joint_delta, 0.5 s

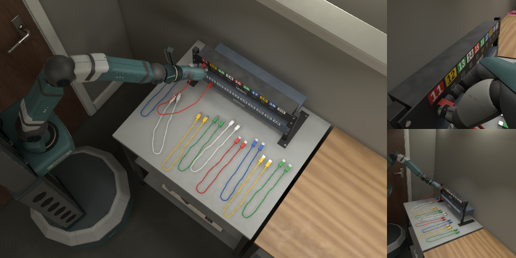R joints 21 29 102 -8 62, 712 -216 1010, 69 31 -66, 40 -92 -1, 0, tips 17 38 123, 15 60 126, 7 45 63. Torso joints 573. Base. Camera 112 -865 2480, 25 30 -92, 75 -67 -1

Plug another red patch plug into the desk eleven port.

R489508490501502500t504534481i509458476m500499500 B500500500
